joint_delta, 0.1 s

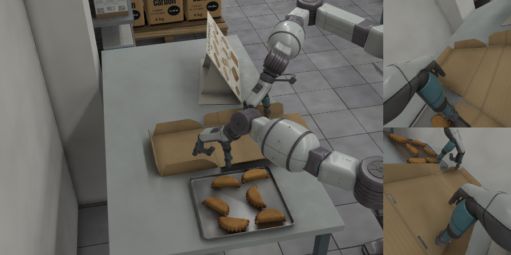R joints 134 66 -103 124 66 -54 42, 681 -214 41, 1 0 -100, 91 42 1, 72, tips 22 -5 153, 21 121 155, 9 54 93. L joints 122 31 -85 86 69 -53 27, 908 -2 63, 8 -5 -100, -83 55 -10, 78, tips 19 10 152, 22 -123 155, 8 -54 93. Torso joints 293. Base. Camera 1154 1309 1195, -11 -79 -60, -98 17 -5

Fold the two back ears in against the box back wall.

R493498499498493504502499t500500500i501500500m500500500 L491502498504486509508497t503497501i500500500m500500500 B500500500
